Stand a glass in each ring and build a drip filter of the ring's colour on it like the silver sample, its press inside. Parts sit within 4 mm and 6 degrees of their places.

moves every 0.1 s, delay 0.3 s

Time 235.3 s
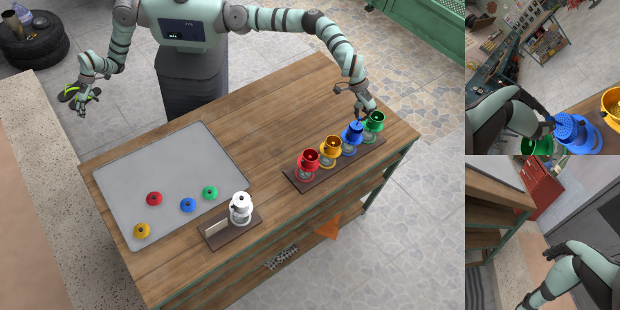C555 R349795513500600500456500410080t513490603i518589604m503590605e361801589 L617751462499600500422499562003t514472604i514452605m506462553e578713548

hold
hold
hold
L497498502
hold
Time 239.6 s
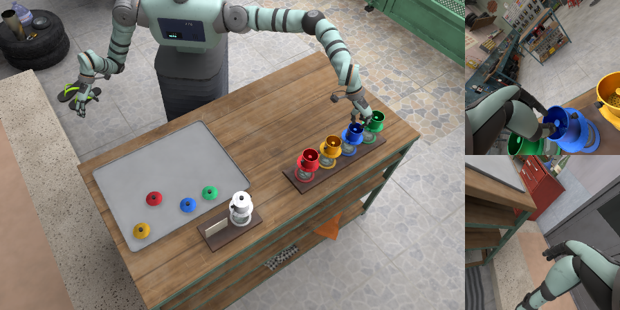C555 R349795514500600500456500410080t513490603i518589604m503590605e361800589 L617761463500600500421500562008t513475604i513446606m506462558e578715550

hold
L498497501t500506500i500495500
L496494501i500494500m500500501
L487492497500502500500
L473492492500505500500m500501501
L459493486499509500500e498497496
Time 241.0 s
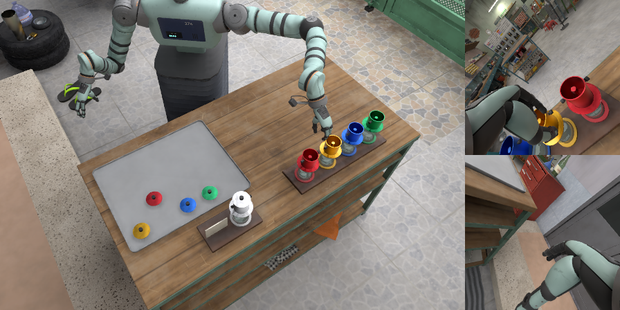C555 R349795513500600500456500410080t513490603i518589604m503590605e361800589 L576759448501600500442500581017t513481604i513440606m505463562e576717542

L441515480500512501500e479514470
L442518480499512501500e477516471
L442519480499512500500
L442520481500512500500
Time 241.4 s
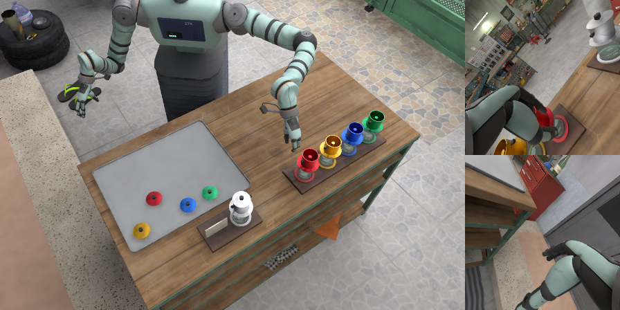C555 R349795513500600500456500410080t513490603i518589604m503590605e361800589 L549763438501600501458500591017t513481604i513440606m505463562e569724530

L442519480499512500500
L443519480499512501500
L443520481499512501500
L442520480499511500500
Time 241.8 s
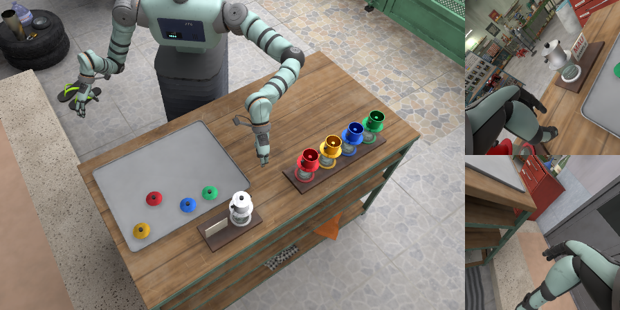C555 R349795513500600500456500410080t513490603i518589604m503590605e361800589 L523772429501600501475500597017t513481604i513440606m505463562e558731517

L443521480499511500500
L448520482499511500500
L457519485499509500500
L471515490499506500500
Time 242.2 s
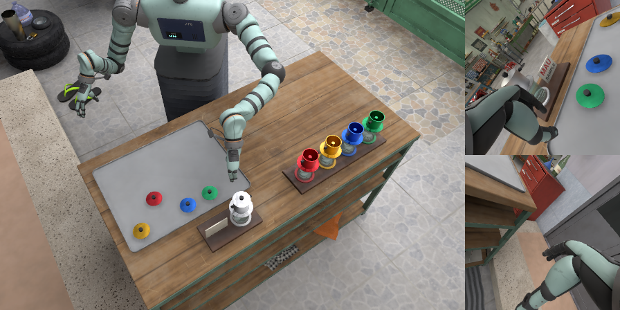C555 R349795513500600500456500410080t513490603i518589604m503590605e361800589 L498782419500600501493499600017t513481604i513440606m505463562e540739506

L486509496
L496504500499501501500
L501501501
L502499501499500500500
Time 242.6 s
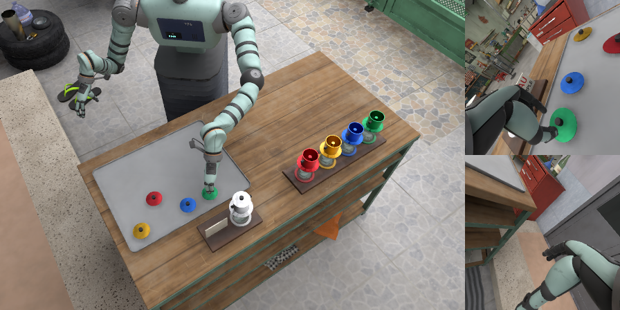C555 R349795513500600500456500410080t513490603i518589604m503590605e361800589 L481790413501600501505499600017t513481604i513440606m505463562e520743501

hold
hold
hold
hold
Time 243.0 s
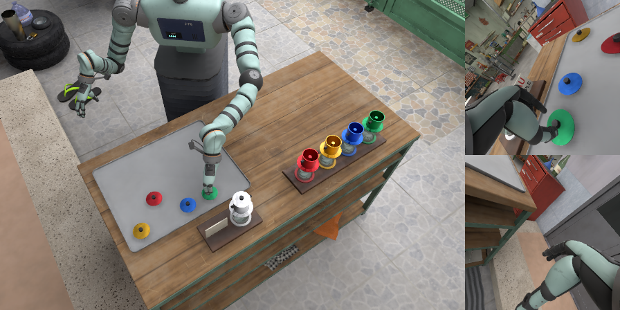C555 R349795514500600500456500410080t513490603i518589604m503590605e361800589 L480791413500600500505500600017t513481604i513440606m505463562e519743501

L502498502
hold
L502498502
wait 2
L500500501t500498500i499503500
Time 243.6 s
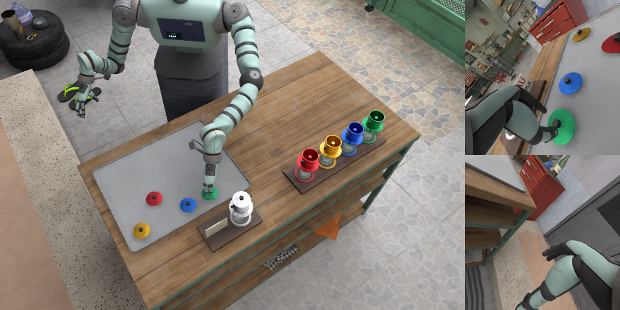C555 R349795513500600500456500410080t513490603i518589604m503590605e361800589 L481791413500600500505500600017t513481604i513440606m505463562e520743501

L500503501t500495500i499506500
L500508501i500506500
L500512502t500496500i501507500
L500510502t500496500i501507500
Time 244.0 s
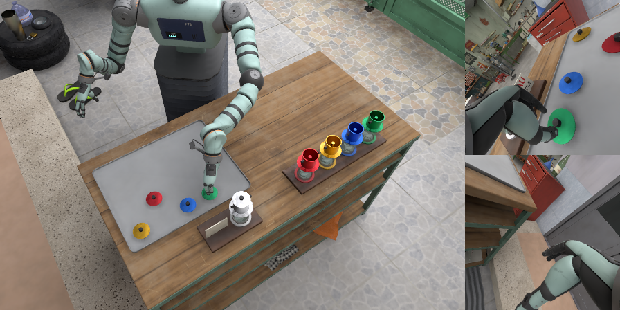C555 R349795514500600500456500410080t513490603i518589604m503590605e361800589 L481791413500600500505500600016t513481604i513441606m505463562e520744501

L501506501i501506500
L501502502t500496500i501507500
Lt500499500i500503499
Lt500496498i500506497m500500499
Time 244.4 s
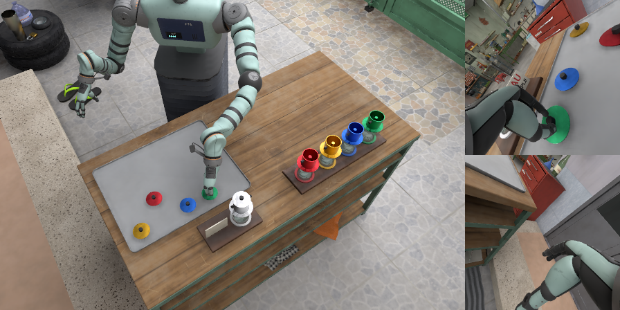C555 R349795513500600500456500410080t513490603i518589604m503590605e361800589 L481796413500600500505500600007t513475604i513449606m505464562e518746501

Lt501491497i501510496m500500497
Lt501489497i502511496
Li502510496m500500497
Lt501489497m500500497
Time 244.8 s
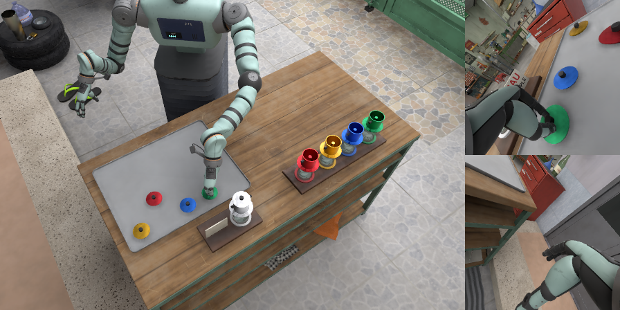C555 R349795514500600500456500410080t513490603i518589604m503590605e361800589 L481797413500600500505500600005t513475605i513452606m505463562e518746501

hold
Lm500500497
L501495501
L503490502
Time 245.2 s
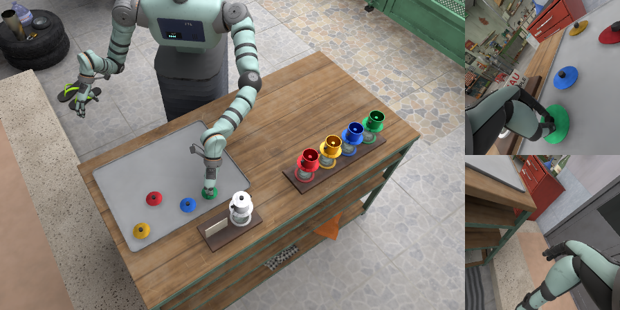C555 R349795513500600500456500410080t513490603i518589604m503590605e361800589 L481797413500600500505500600003t513474604i514453605m505463558e518746501

L510481506500498500500m500500498e513490500
L521473511500496500500
L536470516500493500500
L549471521501490500500i501510497m500499498
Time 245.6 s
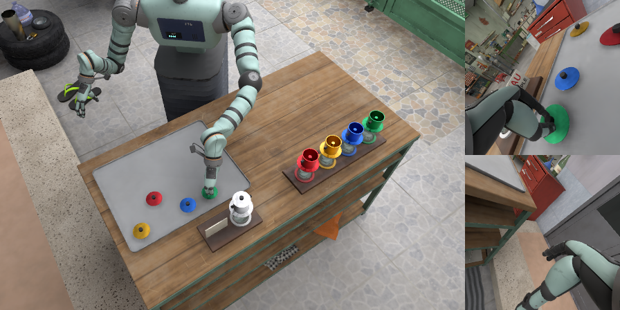C555 R349795513500600500456500410080t513490603i518589604m503590605e361800589 L481795413500600500505500600003t513474604i514453605m505463556e519745501

L556472524501489501500
L558473524501488501500
L559473524501488500500
L559472524501488499500
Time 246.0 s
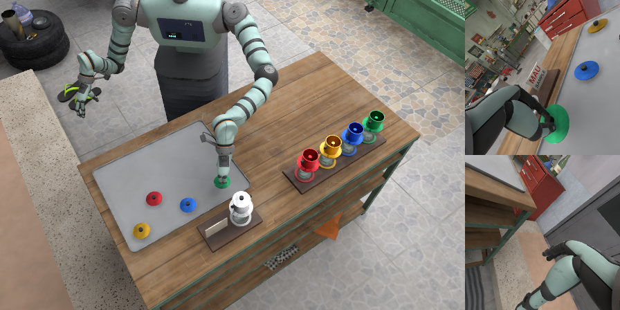C555 R349795514500600500456500410080t513490603i518589604m503590605e361800589 L496784419500600499495501600004t513474604i514453605m505463554e536740505

L558472525501488500500
L558473525501488500500e530477527
L559473525501488500500
L559472524501488500500
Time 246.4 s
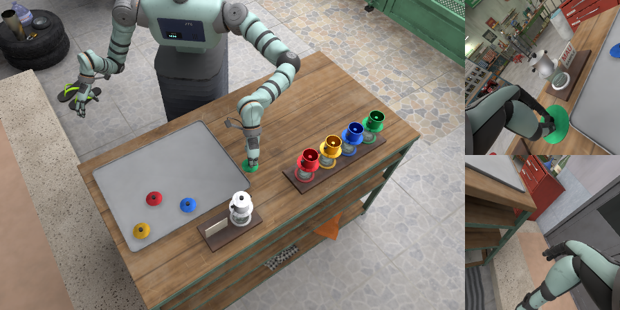C555 R349795514500600500456500410080t513490603i518589604m503590605e361800589 L521772429500600499477501597004t513474604i513452606m505462552e556733516

L559476524501487500500
L560481525501487499500
L561487526500488499500
L561492526500488500500
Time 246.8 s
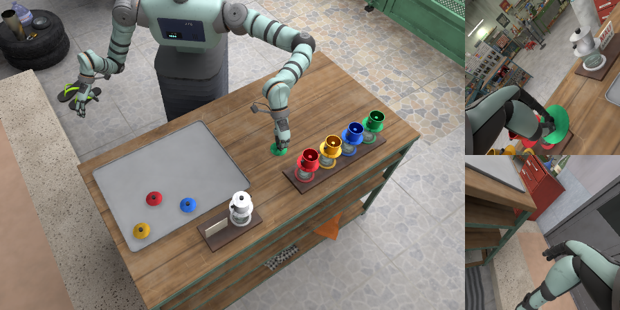C555 R349795514500600500456500410080t513490603i518589604m503590605e361800589 L547761439500600499460500592004t513474604i513452606m505462552e569723529

L561495526500487500500
L562496526500487500500
L562497527501487499500
L561497527501487499500
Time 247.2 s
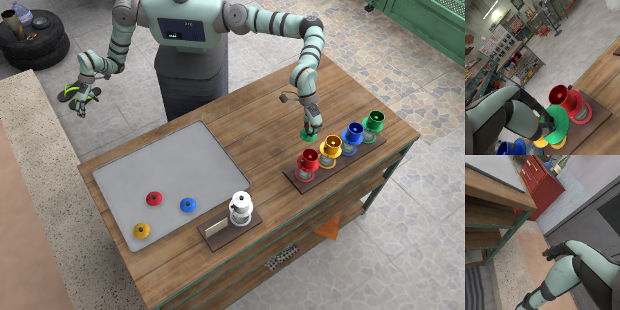C555 R349795514500600500456500410080t513490603i518589604m503590605e361800589 L573756450500600500444500583004t513474604i513452606m505462552e576715543

L561496526500487500500
L561496526500487499500
L561497526500487499500
L559498525500488499500
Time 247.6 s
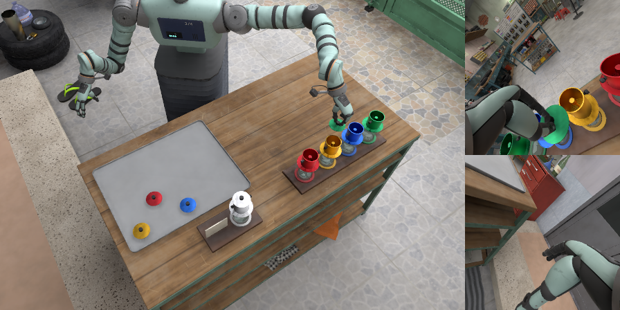C555 R349795513500600500456500410080t513490603i518589604m503590605e361800589 L601755462500600500428499570004t513474604i513452606m505462552e578710553

L551501522500489499500
L540503518500491499500
L523503511500495499500
L509503505500498499500
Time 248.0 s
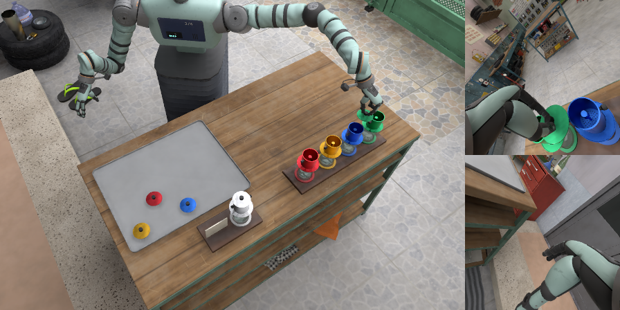C555 R349795514500600500456500410080t513490603i518589604m503590605e361800589 L628755472499600500416499555004t513474604i513452606m505462552e579710554

L502501502
hold
hold
hold
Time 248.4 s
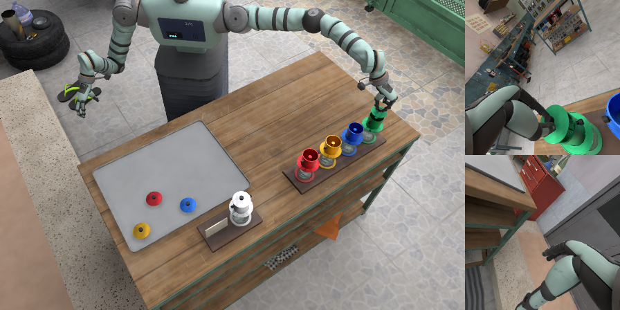C555 R349795513500600500456500410080t513490603i518589604m503590605e361800589 L640757477499600500412500547004t513474604i513452606m505462552e579714551

hold
L497498501
hold
L498498501
hold
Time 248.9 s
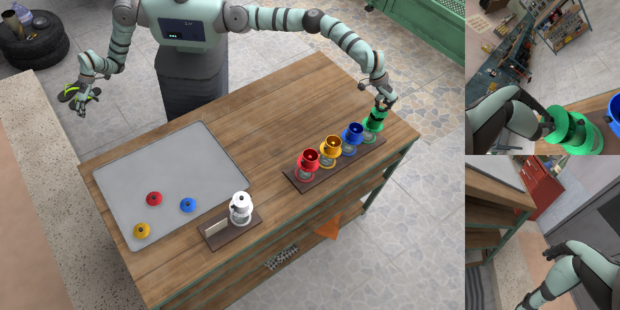C555 R349795513500600500456500410080t513490603i518589604m503590605e361800589 L640757477500600500412500547004t513474604i513452606m505462552e579714551

hold
L499499502
L499501502
L499504502
L499507502
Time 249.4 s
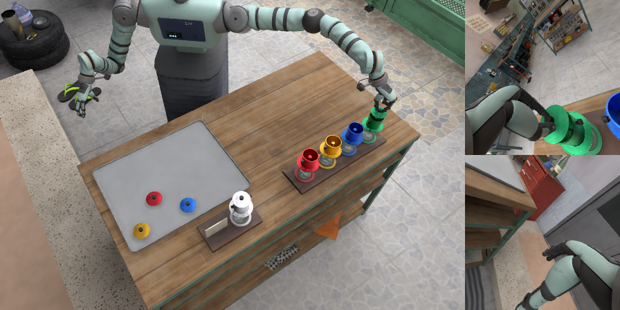C555 R349795513500600500456500410080t513490603i518589604m503590605e361800589 L640757477500600500412500547004t513474604i513452606m505462552e579714551

L500507502
L500505501
L499503501
hold
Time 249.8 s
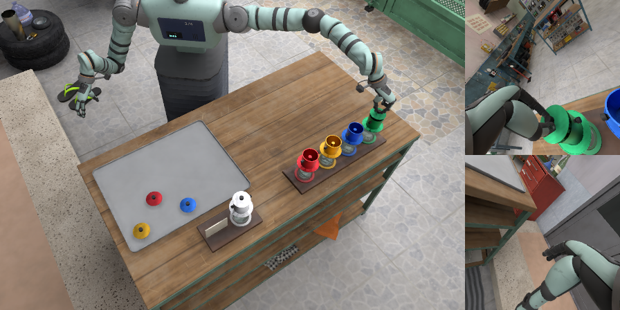C555 R349795513500600500456500410080t513490603i518589604m503590605e361800589 L640760477500600500412500547004t513474604i513452606m505462552e579714552

hold
L499498501
hold
hold
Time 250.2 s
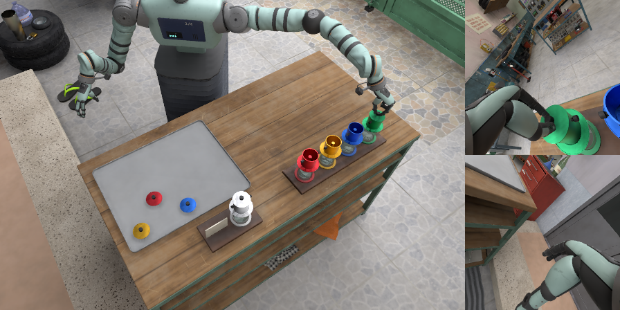C555 R349795513500600500456500410080t513490603i518589604m503590605e361800589 L640762477500600500412500547004t513474604i513452606m505462552e579715551

Lt501492498i501508497
Lt500497499i500503499
Lt500501500i500499500
Lt500501500i500499500
Lt500502500i500498500
Lt500502500i500498500
Lt500506500i499493500m500500501
Lt500507500i499490499m500500502
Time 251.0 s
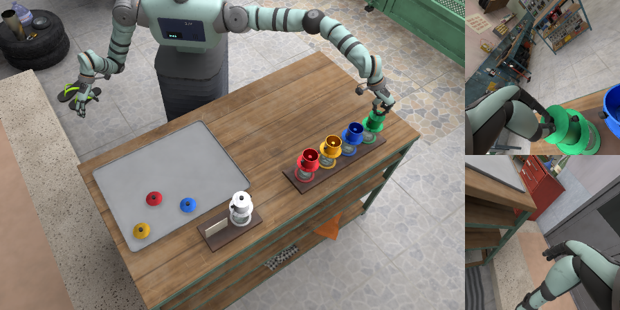C555 R349795513500600500456500410080t513490603i518589604m503590605e361800589 L640762477500600500412500547006t513475604i513451606m505462552e579715551

Lt500504500m500501506
Lt500501500i500496500m500503505
Lm500501505
Lm500499503
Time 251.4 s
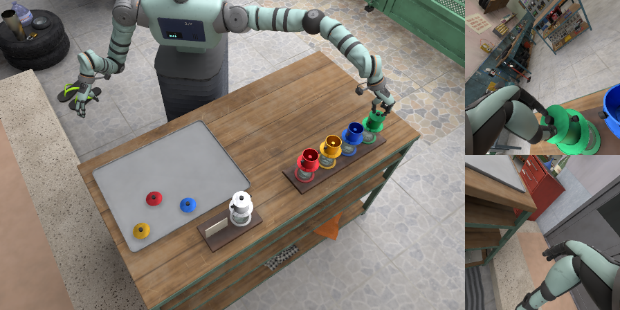C555 R349795513500600500456500410080t513490603i518589604m503590605e361800589 L640762477500600500412500547014t512480604i513445606m505462553e579715551

Lm500499503
hold
L499497502m500500502
L499495502
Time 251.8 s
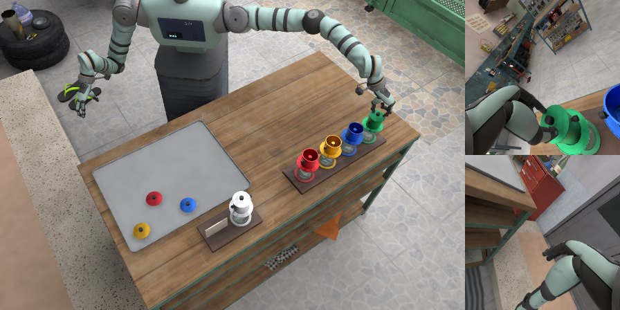C555 R349795513500600500456500410080t513490603i518589604m503590605e361800589 L640762477500600500412500547017t512481604i513440606m505464559e579715551

L499492501
L499485501
L499481502
L499484502
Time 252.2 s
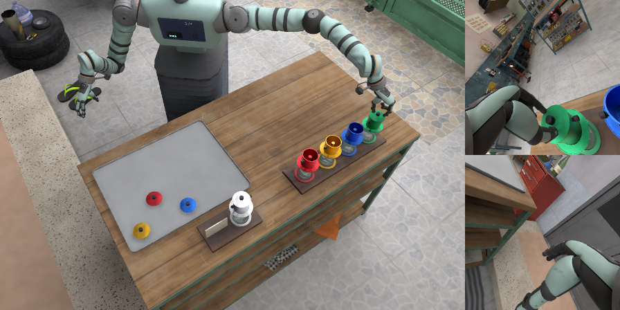C555 R349795513500600500456500410080t513490603i518589604m503590605e361800589 L640762477500600500412500547017t512481604i513440606m505464562e579715551

L499489501
L499494501
hold
hold
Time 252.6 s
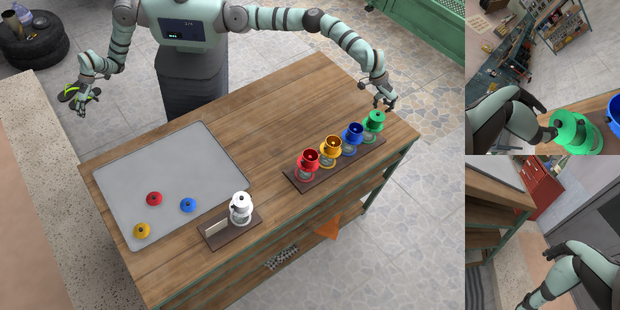C555 R349795514500600500456500410080t513490603i518589604m503590605e361800589 L640756477500600500412500547017t512481604i513440606m505463562e579714551

L499497502 B502498500
B507492500
B514483500
B521474500
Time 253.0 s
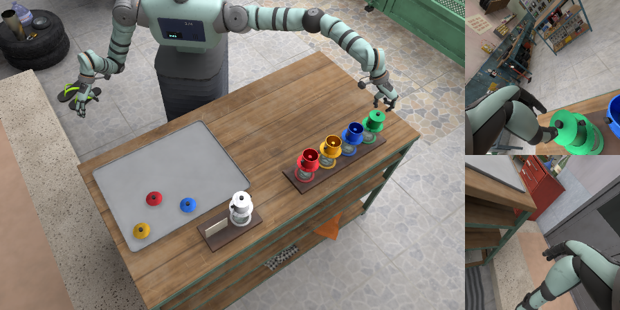C555 R349795513500600500456500410080t513490603i518589604m503590605e361800589 L640755477500600500412500547017t512481604i513440606m505463562e579713551

B528466500
B533460500
B537456500
B540452500
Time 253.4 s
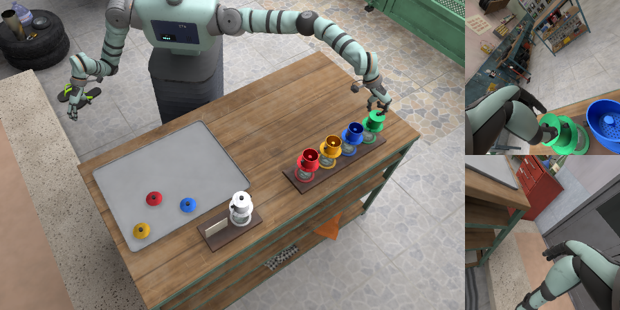C555 R340795507500600500456500410080t513490603i518589604m503590605e353800584 L631755471500600500412500547017t512481604i513440606m505463562e571713546

B541450500
B541450500
B539453500
B536456500
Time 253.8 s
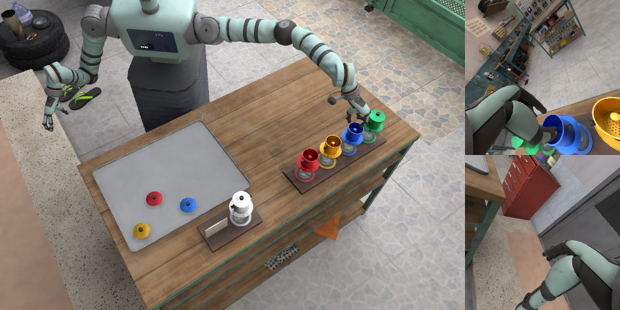C555 R318795493500600500456500410080t513490603i518589604m503590605e332800570 L609755457500600500412500547017t512481604i513440606m505463562e550713533

B532461499
B527468500
B520476500
B513484500
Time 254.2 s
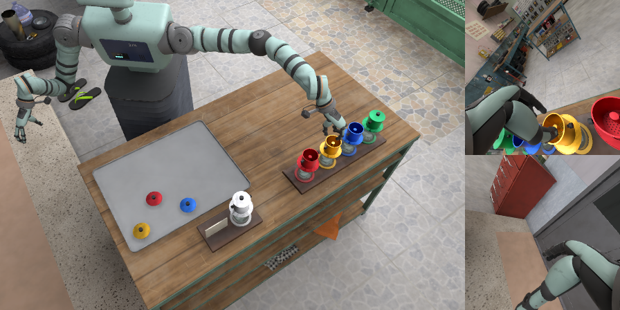C555 R295795479500600500456500410080t513490603i518589604m503590605e309800556 L586755443500600500412500547017t512481604i513440606m505463562e527713518

hold
hold
hold
hold
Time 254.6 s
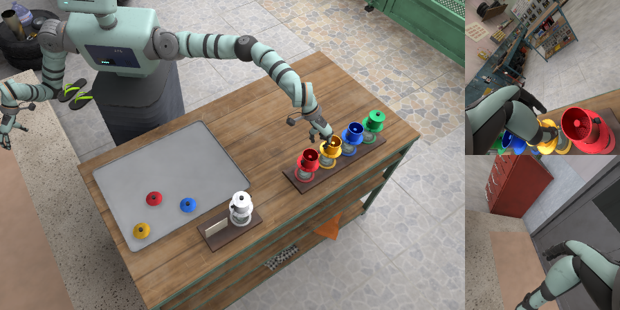C555 R285795472501600500456501410080t513490603i518589604m503590605e297800548 L575754436500600500412500547017t512481604i513440606m505463562e515713511

hold
hold
hold
hold
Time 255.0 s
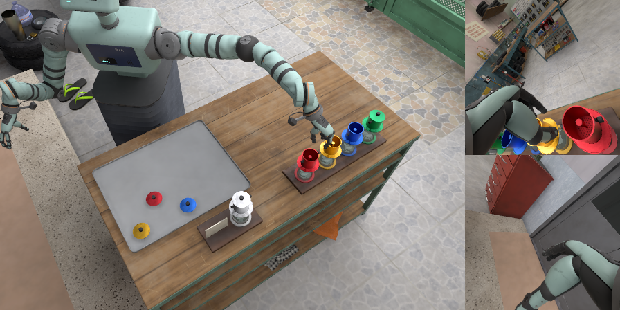C555 R286795473500600500456500410080t513490603i518589604m503590605e297800548 L577755437500600500412500547017t512481604i513440606m505463562e515713510

hold
hold
L496496501
L492494500500501500500
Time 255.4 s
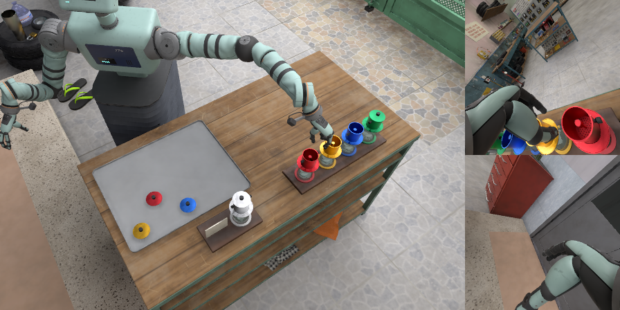C555 R286795472500600500456500410080t513490603i518589604m503590605e297800548 L576755436500600500412500547017t512481604i513440606m505463562e515713510

L479496497500504500500
L464500494500508500500
L450505492500510500500
L440511490500512500500
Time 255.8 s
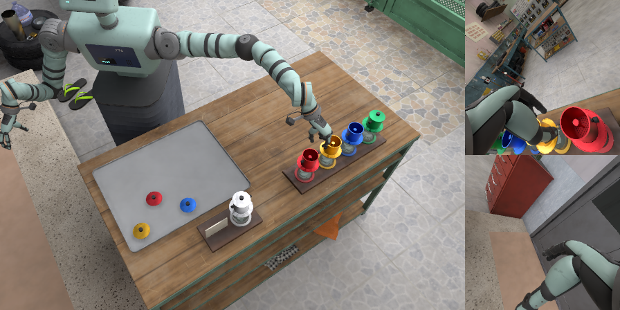C555 R286795472500600500456500410080t513490603i518589604m503590605e297800548 L574754436500600500413500548017t512481604i513440606m505463562e515712511

L436514489500513501500
L435514488500514501500
L434514488500514501500
L434514488500513501500
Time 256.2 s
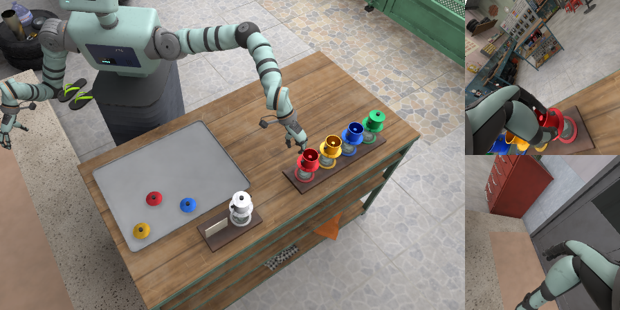C555 R286795473500600500456500410080t513490603i518589604m503590605e297800548 L551758431501600500421501562017t512481604i513440606m505463562e515705518

L434515488500513501500
L435515488500514501500
L435514488500514501500
L435514488500513501500
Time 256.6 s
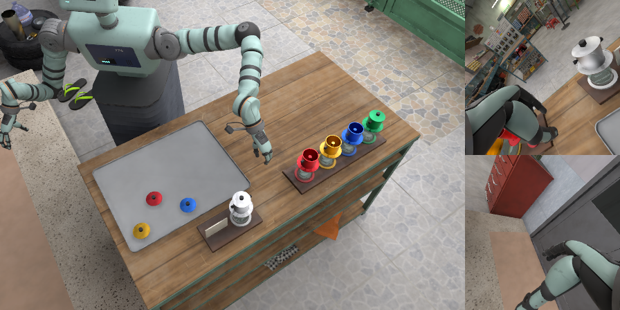C555 R286795472500600500456500410080t513490603i518589604m503590605e297800548 L523765426501600500435501576017t512481604i513440606m505463562e515705518

L435514488500513501500e495528470
L436514488500513501500
L436513488500513500500
L436514488500514500500
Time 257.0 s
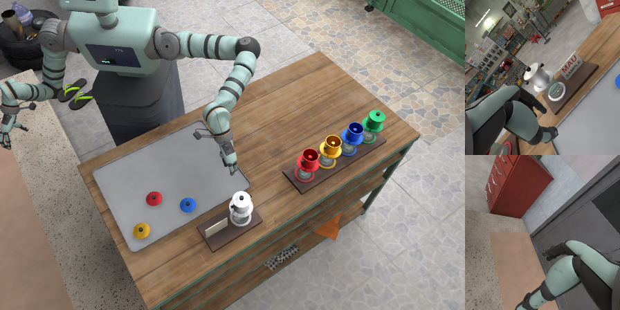C555 R286795472500600500456500410080t513490603i518589604m503590605e297800548 L495772420501600500452500588017t512481604i513440606m505463562e515714510

L436514488499514501500
L436514488499513501500
L436514489500513500500
L438514489500513500500
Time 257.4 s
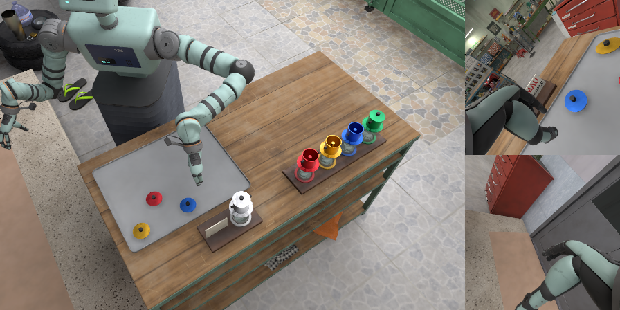C555 R286795472500600500456500410080t513490603i518589604m503590605e297800548 L466779414501600500471500596017t512481604i513440606m505463562e510727495

L447514491499511501500
L458514493499508501500
L475510496499505501500
L490506499
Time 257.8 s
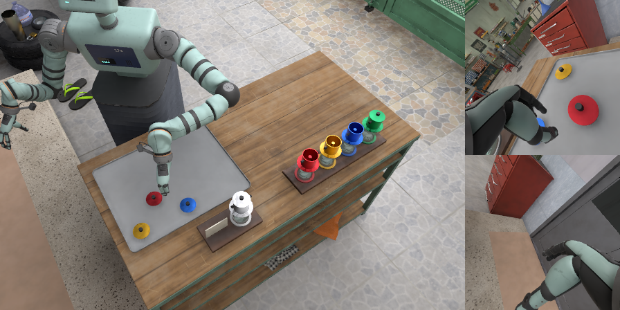C555 R285795472500600500456500410080t513490603i518589604m503590605e297800548 L439786409501600501490500599017t512481604i513440606m505463562e497740480

L498502501500501500500
hold
hold
hold
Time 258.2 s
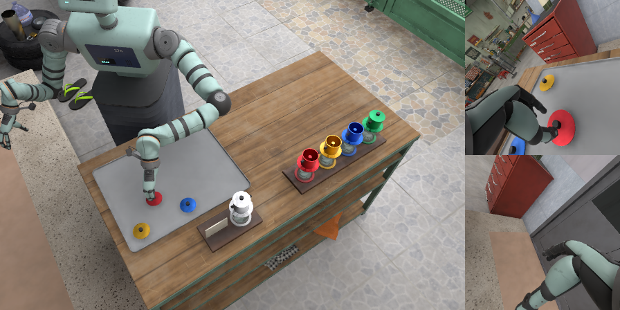C555 R285795472500600500456500410080t513490603i518589604m503590605e297800548 L429791407500600500496500600017t512481604i513440606m505463562e490745475

hold
L501499501
hold
L501498501
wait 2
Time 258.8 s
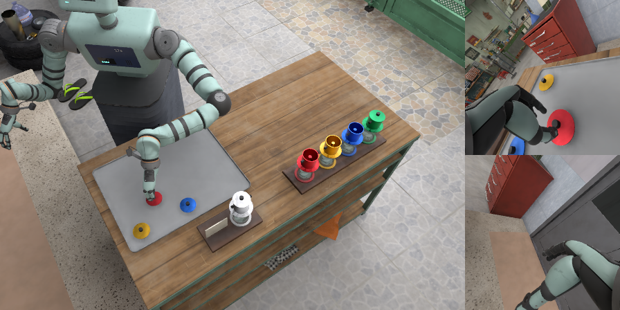C555 R285795472500600500456500410080t513490603i518589604m503590605e297800548 L430791407500600500497500600017t512481604i513440606m505463562e489746475

L500500501t500498500i500504500
L501503501t500495500i500506500
L501508501i500506500
L500512501t500496500i500506500
L500511501t500496500i500506500
L501506501i500506500
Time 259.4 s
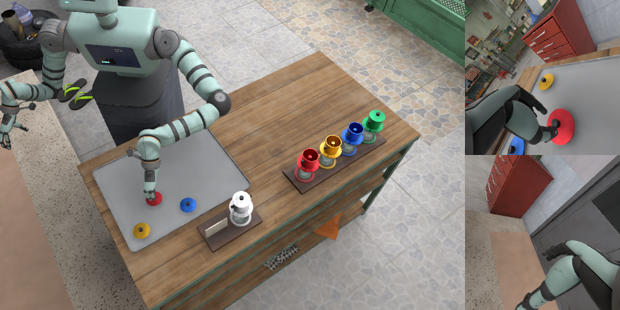C555 R285795472500600500456500410080t513490603i518589604m503590605e297800548 L430792407500600500496500600014t512479604i513443606m505463562e490746475

L500502501t500496500i501507500
Lt500498500i500503499
Lt501497499i501506498
Lt501492497i502509496m500500498
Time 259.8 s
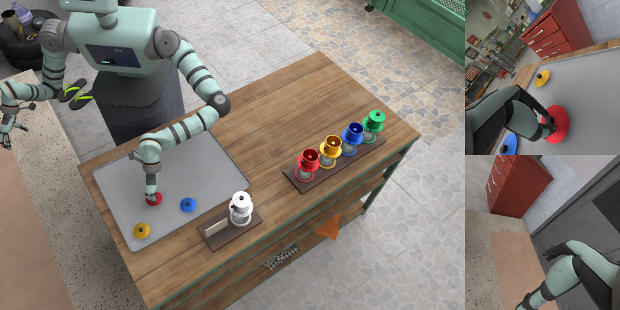C555 R285795472500600500456500410080t513490603i518589604m503590605e297800548 L430796407500600500496500600005t513475604i513450606m505463562e489748475

Lt501489496i502512495m500500497
Lt501489497
Lt501489497i502510496m500500497
hold
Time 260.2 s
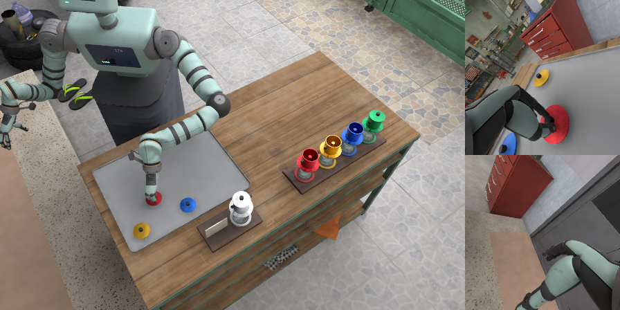C555 R285795472500600500456500410080t513490603i518589604m503590605e297800548 L430797407500600500496500600004t513474604i513452606m505463562e489749475

Lm500500497
L501495501
L503490501
L511482503500497500500m500500498
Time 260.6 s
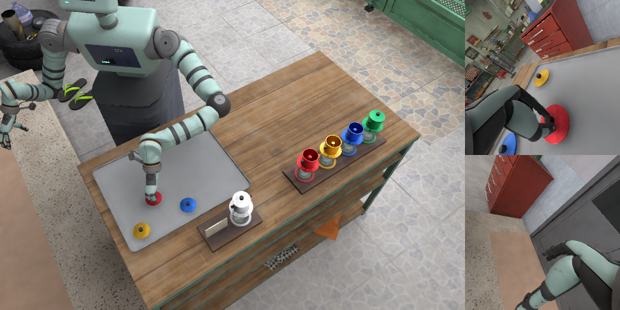C555 R285795472500600500456500410080t513490603i518589604m503590605e297800548 L430797407500600500496500600003t513474604i514453605m505463558e489749475

L523476505500495500500e515482507
L539476508500492501500e524477515
L553478511500489500500t502489497m500499498
L561480512500487500500
